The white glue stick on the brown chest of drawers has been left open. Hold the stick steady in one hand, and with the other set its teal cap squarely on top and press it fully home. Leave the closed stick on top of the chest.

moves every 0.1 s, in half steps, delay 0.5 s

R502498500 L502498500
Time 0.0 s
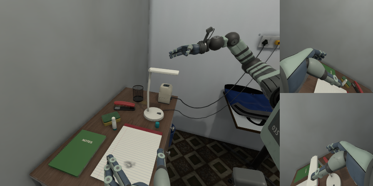C529 R549536420425527440440511579081t513490603i518589604m503590605r489590602e658555430 L500558290477516596597505522081t513510603i518411604m503411605r489410602e571565191

hold
Ri501500500r500491501
Rm501500500r500464495 L501500498
Ri502500500m502500500r502446473
Rr502455456
Rr502478459
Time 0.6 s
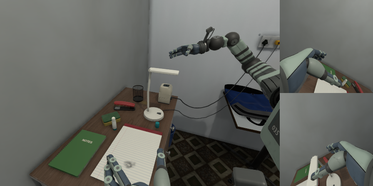C529 R549536420425527440440511579081t513490603i518589604m503590605r489590602e658555430 L500558290477516596597505522081t513510603i518411604m503411605r489410602e571565191

Rr501496477
R501500498
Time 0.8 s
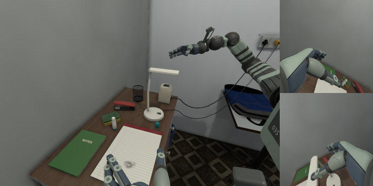C529 R549536420425527440440511579081t513490603i518589604m503590605r489578603e658555430 L500558290477516596597505522081t513510603i518411604m503411605r489410602e571565191

Rr500500497
hold
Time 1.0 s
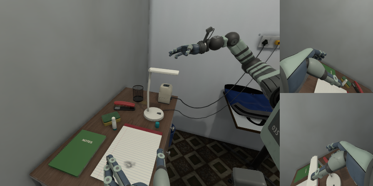C529 R549536420425527440440511579081t513490603i519589604m505590605r491538580e658555430 L500558290477516596597505522081t513510603i518411604m503411605r489410602e571565191

Li501500500r500509501
Lm501500500r500536496
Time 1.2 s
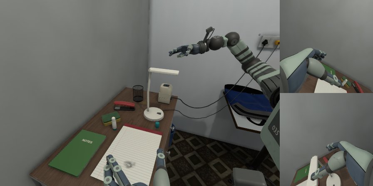C529 R549536420425527440440511579081t513490603i520589604m505590605r491534558e658555430 L500559290477516596597505522081t513510603i518411604m503411605r489410602e571565191

Li502500500m502500500r502554473
Lr502546457
Lr502523461
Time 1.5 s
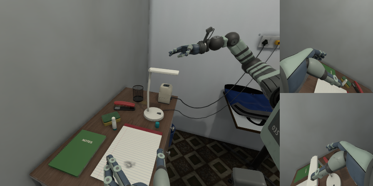C529 R549537420425527440440511579081t513489603i520589604m505590605r491534556e658555430 L500559290477516596597505522081t513510603i518411604m503411605r489410602e571565191

hold
Lr500501493
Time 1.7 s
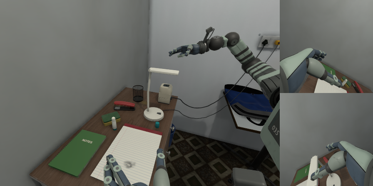C529 R549537420425527440440511579081t513489603i520589604m505590605r491534556e658555430 L500559290477516596597505522081t513510603i518411604m503411605r489421603e571565191

Ri500499501 Li500501501r500500495
R504514499499498504500t500504501i500494501m500496500 L498506509t500497501i500506501m500504500
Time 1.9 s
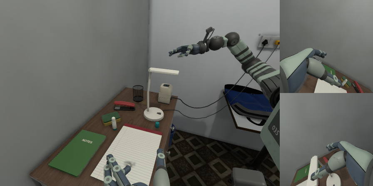C529 R549537420425527440440511579081t513489603i520589604m505590605r491534556e658555430 L500559290477516596597505522081t513510603i519411604m505411605r491462580e571565191

R505542503495496512500t500507501i500490501m500493500 L494516524498502499500t500493501i500510501m500507500
R501574506492492517500t500510501i500489500m500490500 L485528541496502499500t500490501i500511500m500510500
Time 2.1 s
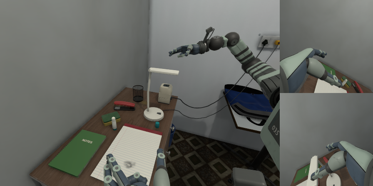C529 R549537420425527440440511579081t513489603i520589604m505590605r491534556e658555430 L500559290477516596597505522081t513510603i520411604m505411605r491467561e571565191

R499596502489492523500t500511500m500489500 L479538555496502499500t500489500m500511500
R495608495490494525500t500511500i500494499m500489500 L477544564495502497500t500489500i500506499m500511500
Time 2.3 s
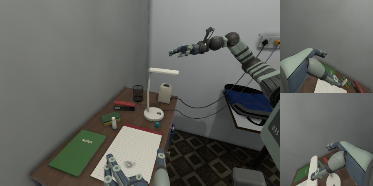C529 R549537420425527440440511579081t513489603i520589604m505590605r491534556e658555430 L500559290477516596597505522081t513511603i520411604m505411605r491467558e571565191

R488610484492496525500t500511500m500489500 L477544566t500490500m500510500
R479602466497500521500t500505500i500495500m500495500 L477544564498502499500t500495500i500505500m500505500
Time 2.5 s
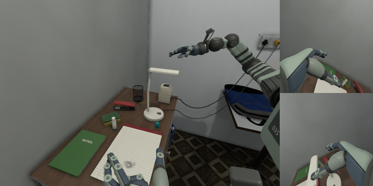C529 R549540420425523438439510578079t513493604i520583606m505586605r491534556e660559429 L499560292478517596598504522080t513508604i520417606m505414605r491467556e568562191

R473592449500506516500i500499500e481508507 L477544564i500501500m500501500
R473570443504508509500t500511499i500494500m500496499r500500499 L481536556500500498500t500489499i500506500m500504499r500499499
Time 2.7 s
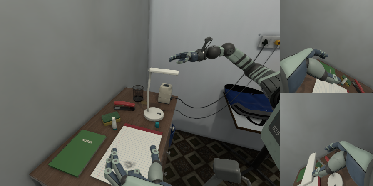C529 R548550420425515435435508576066t513499605i520576605m505580605r491534556e665566426 L496564298479519596598504521066t513501605i520424605m505420605r491467556e561554194

R477546448509506502500t500501500i500498500m500498500r501500500 L486528545500500498500t500499500i500502500m500502500r500499500
R481532449510504498500t500506500i500496500m500496500r500500499 L488520536t500493500i500504500m500504500r500500499
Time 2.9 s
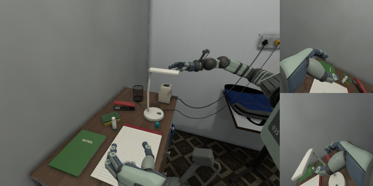C529 R548559420425509434434506575058t513504604i520574605m505575605r491534556e667569424 L494568303479520596598504520058t513496604i520426605m505425605r491467556e557549197

R481528449509504496500t500497500i501500500m500500501r500500501 L490522533t500504500i500499500m500499500r500500501
R478528437516502490500e384386539 L484528543m500499500
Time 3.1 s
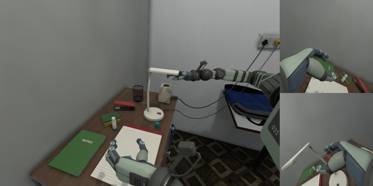C529 R544572414424502435435501576051t513508604i520572605m505571605r491534556e667571424 L491574311480522595598504520051t513493604i520428605m505429605r491467556e544541209

R473530424522498482500m500501500e374400523 L479536555500502498500
R476532420523492478500e390430507 L476542562498502499500
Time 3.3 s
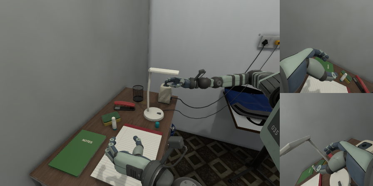C529 R541577409422503437437498577043t513513604i520569605m505569605r492534555e663569426 L489577316480522595598503520044t513487604i520431605m505431605r491466555e538540215

R481530431525490475500i499500500e417448496 L477542564
R488528443525488475500e432446490 L479540563498500499500
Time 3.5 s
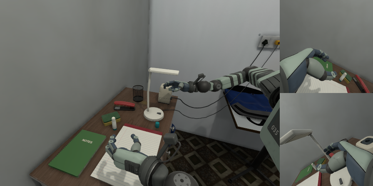C529 R539581403422507438438496578042t513513604i520568605m505568605r492534555e655561430 L488579320480523595598503520043t513487604i520432605m505432605r491466555e535540220

R491528455524486473500e440440484 L478540561
R491528465524484473500 L476542560498500499500
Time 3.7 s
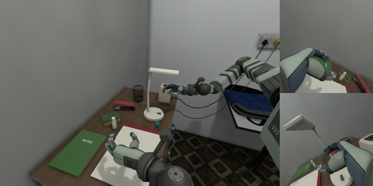C529 R536584396423517439437494578045t513511604i520569605m505568606r492534556e642550433 L485583326480523595598503520047t513491604i520430605m505430605r491466556e530541228

R489532474524484473500 L476544560498502499500
R487536483526486473500 L475544558495502497500
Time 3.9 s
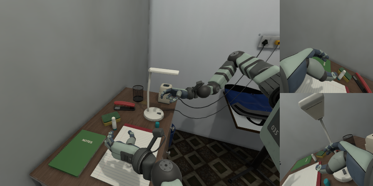C529 R533588389427529438434493575046t513511604i520569605m505569605r492534556e633544433 L482588333481524595598503519048t513491604i520430605m505430605r491466556e526543236

R487536489526486473500 L475542558495500497500
R483538496526488473500 L475542558495500497500
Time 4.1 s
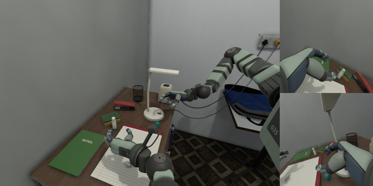C529 R532591385432538438431493572046t513511604i520569605m505569605r492534556e630541432 L480591338481525595598503519048t513491604i520430605m505430605r491466556e525544240

R480540503526492473500 L478542559495502497500
R477538508525496475500 L481540554495502497500
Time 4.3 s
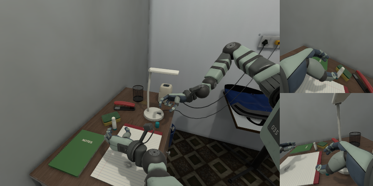C529 R531596381442553438425495566046t513511604i519569605m505569605r492534556e621532429 L476597346482526595598502518048t513491604i520430605m505430605r491466556e522548251

R476534510524498480500 L483532548495500497500
R480524509519500487500 L488522536495500497500
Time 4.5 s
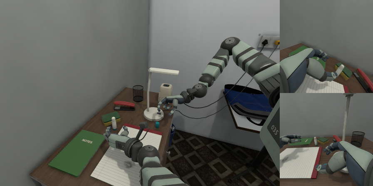C529 R530600380451564441421496561046t513511604i519569605m505569605r492534556e615525425 L473602352482528594598502518048t513491604i520430605m505430605r491466556e521551258

R487516507515502492500 L494512526
R493508504509502496500 L500506515
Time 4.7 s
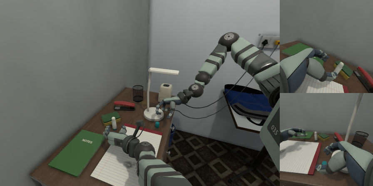C529 R528605381460574446419499558046t513511604i519569605m505569605r492534556e608520420 L470607359483530594599501517048t513491604i520430605m505430605r491466556e521555265

R496502501 L501502506498500500500
R500500498501500498500
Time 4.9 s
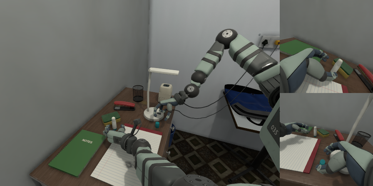C529 R526608382465579450418500558046t513511604i519569605m505569605r492534556e604518417 L469610363484532593599501517048t513491604i520430605m505430605r491466556e522557268

R501500498
R501498498500500500500
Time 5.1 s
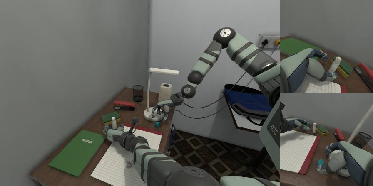C529 R523611383469585457419500558046t513511604i519569605m505569605r492534556e597516412 L467613368485534593599500516048t513491604i520430605m505430605r491466556e523560274

hold
hold
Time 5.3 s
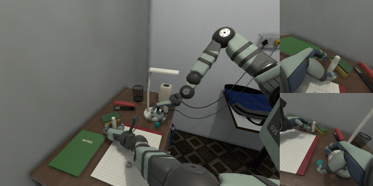C529 R523612384469586458419500558046t513511604i519569605m505569605r492534556e596516411 L467613369485534593599500516048t513491604i520430605m505430605r491466556e523561275

hold
L503496497
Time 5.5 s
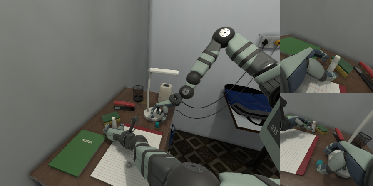C529 R522612384470586458419500558046t513511604i519569605m505569605r492534556e596516410 L467613369485534593599500516048t513491604i520430605m505430605r491466556e523561275

R503498497
L503496497
hold
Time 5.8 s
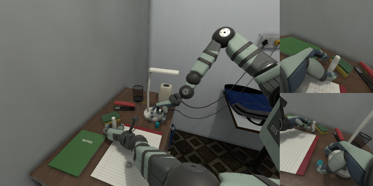C529 R523612384470586458419500558046t513511604i519569605m505569605r492534556e596516410 L467613369485534593599500516048t513491604i520430605m505430605r491466556e523561275

hold
hold
R506514500t500504500i500497500m500497500 L493504504t500496500i500503500m500503500
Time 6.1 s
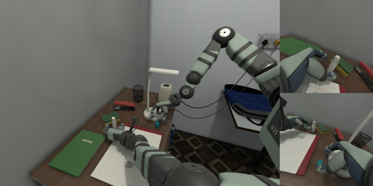C529 R523612384470586458419500558046t513511604i519569605m505569605r492534556e596516410 L467613369485534593599500516048t513491604i520430605m505430605r491466556e523560275

R509528502t500505500i500495500m500495500 L484508512t500494500i500505500m500505500
R504532499t500505500m500495500 L488510519
R499528494t500504500i500495500m500495500 L493508520t500495500i500505500m500505500
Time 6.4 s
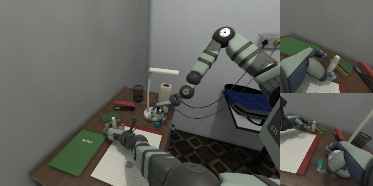C529 R523612383470586458419500558046t513511604i519569605m505569605r492534556e596516411 L467613368485534593599500516048t513491604i520430605m505430605r491466556e523560275

R498520490t500504500i500495500m500495500 L498504515t500496500i500505500m500505500
R498512490i500495500m500495500 L500502506t500496500i500505500m500505500
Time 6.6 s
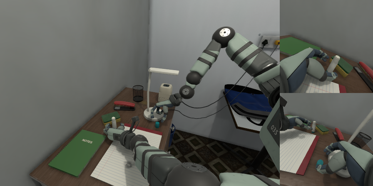C529 R523613384470586458419500558045t513511604i519568605m505568605r492534556e596517411 L466613369484534593599500516047t513491604i520431605m505431605r491466556e523561276

Rt500503500i500495500m500495500 L502498501502500500500t500497500i500505500m500505500
Rt500503500i500495500m500495500 Lt500497500i500505500m500505500
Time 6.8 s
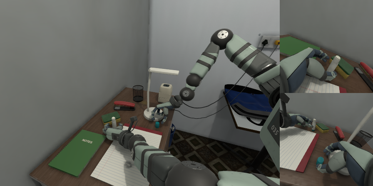C529 R524617384470586458419500559038t513514604i519565605m505565605r492534556e594519412 L465614371485535593599500516040t513487604i520434605m505434605r491466556e524563278

Rt500504500i500495500m500495500 Lt500497500i500505500m500505500
Ri500495500m500495500 Lt500496500i500505500m500505500
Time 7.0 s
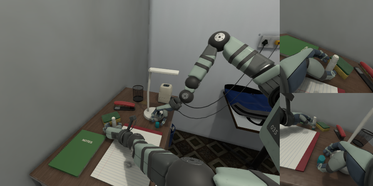C529 R523619383470586458419500559033t513516604i519562605m505562605r492534556e592521411 L464615373485535593599500516035t513485604i520437605m505437605r491466556e525564280

Rt500504500i500495500m500495500 Li500505500m500505500
Rt500504500i500495500m500495500 Lt500496500i500505500m500505500
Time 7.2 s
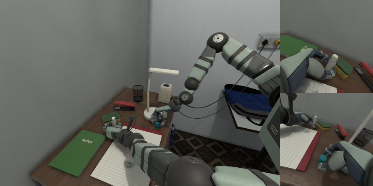C529 R523620383470586458419500559028t513518604i519559605m505559605r492534556e591522411 L464615374485534593599500516030t513483604i520440605m505440605r491466556e525565281

Rt500499500i500495500m500499500 L501498498t500496500i500505500m500505500
Ri500495500m500500499 Lt500501500i500505500m500499500
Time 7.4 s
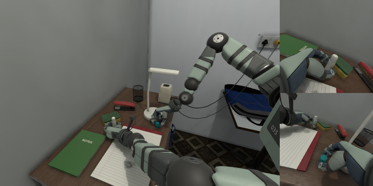C529 R523620383470586458419500559024t513520604i519556605m505556605r492534556e591522411 L464615374485534593599500516025t513481604i520443605m505443605r491466556e525565281

R501496498t500508498i500497499m500496498r500500499 Lt500497499i500501499m500501499
R496480491504506501500t501521494i499494497m500491496r500500497 Lt500491498i500503499m500504498r500500498
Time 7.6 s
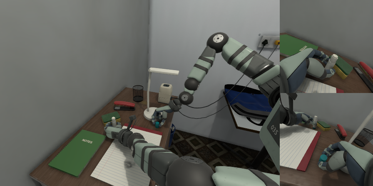C529 R523620383470586458419500559020t513521604i519553605m505554606r492534556e591522411 L464615374485534593599500516021t513479604i520446605m505446605r491466556e525565281

R483464484509514502500t502527491i498491496m500488495 Lt501484496i499505498m500507497
R454454474510520500500t503524492i498490496 Li499506498r500500497
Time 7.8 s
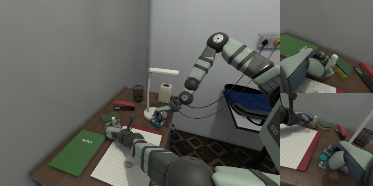C529 R523620383470586458419500559018t513521605i520551606m505553606r492534556e591522411 L464615374485534593599500516018t513479605i520448606m505447606r491466556e525565281

R428452469510524498500t503524492i498488496m499487495r500500498 Lt501485496i499507497m500507497
R408456470505520497500t503525490i498487495m498486494r500500498 Li499508497m499508497r500500498
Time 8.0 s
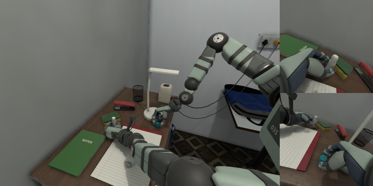C529 R523620383470586458419500559018t513520604i520550606m505552605r492534556e591522411 L464615374485534593599500516019t513480605i520449606m505447605r491466556e525565281

R402462477503516497500t503527489m498485493r500500498 Li499507498r500500498
R402466487500512498500t503529488i497486494r500500498 Lr500500498
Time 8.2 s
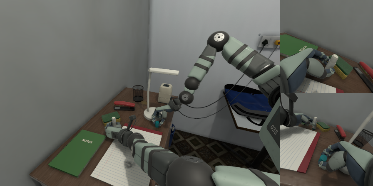C529 R521616382468587462422498562015t513523604i520550605m506552605r492534554e590518407 L464615374485534593599500516017t513478604i520449605m505448605r491466555e525565281

R402464494500508498500t503529487m500485492r500500498
R402464498497506497500t503531486i497484493m501484492r500500498 Lm500507498r500500498
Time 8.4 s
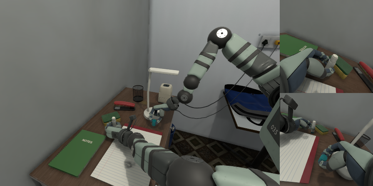C529 R514611379466588468427497568015t513524604i520550605m506552605r492534553e584514398 L464615374485534593599500516016t513477604i520449605m506448605r491466553e525565281

R403462500r500501498
R410468504500504500500r500501498
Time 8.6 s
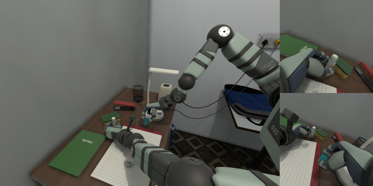C529 R503608377465589471431497572014t513524604i520550605m504551605r492534552e579514390 L464615373485534593599500516016t513477604i520449605m505448605r491466552e525565281

R423474505500504500500 Lm500507497r500499498
R443484504r500501499
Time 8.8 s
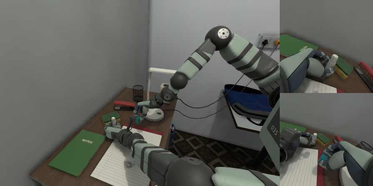C529 R495605376465589471433498574014t513524604i519550605m503551605r492534551e577515388 L464615373485534593599500516016t513477604i520449605m505448605r491466551e525565281

R461492501
R480498501500502502500
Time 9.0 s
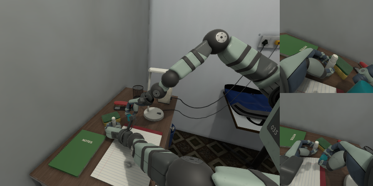C529 R481600376466589471435500576014t514524604i518551605m505551605r492534549e572519382 L464615374485534593599500516016t513477604i520449605m505448605r491466550e525565281

R492500500t500525490i500487495m499487494r500501499 Lr500499499
R498500500t499522491i500488495m499488494
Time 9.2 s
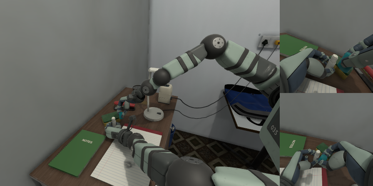C529 R473598377466590472436500577014t514524604i518550605m506551605r492535548e568524378 L464615373485534593599500516016t513478604i520449605m505449605r491466549e525565281

hold
Ri498489496
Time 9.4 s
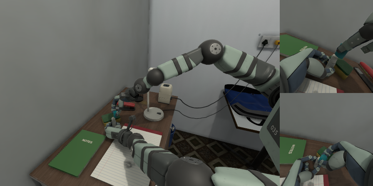C529 R468597377466590472436500577014t515524604i518550605m506551605r492536548e566527375 L464615373485534593599500516016t513478604i520449605m505449605r491465548e525565281

Rt501524491i498490496
hold
